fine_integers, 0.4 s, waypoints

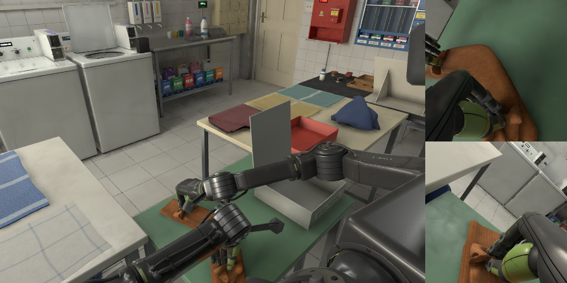R 592 145 845, 25 6 -97, 93 26 26, 0, tips 15 36 125, 21 50 125, 5 50 125, -13 47 121, -27 49 109. L 349 131 844, -15 7 -99, -90 41 17, 0, tips 14 -39 126, 18 -52 126, 4 -51 126, -12 -47 122, -27 -49 110. Base. Camera -39 409 1468, 75 -44 -49, -51 -86 0
59183,14473,84544,17886,23647,3030,0,1493,3617,12535,2138,4993,12540,487,4967,12496,-1251,4662,12121,-2720,4921,10942,34928,13144,84369,16426,-25605,-2157,0,1372,-3865,12558,1808,-5223,12597,430,-5109,12597,-1247,-4685,12198,-2726,-4864,10950,0,0,0

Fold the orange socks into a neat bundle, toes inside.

59409,14565,84615,18034,23618,2935,50,1592,5118,11935,2038,4593,12340,387,5267,12396,-1351,5462,12321,-2920,5521,11042,34617,13199,84493,16362,-25651,-2241,0,1672,-5365,11958,2008,-4623,12297,430,-5109,12397,-1347,-5385,12298,-2826,-5464,11050,-20,-37,0
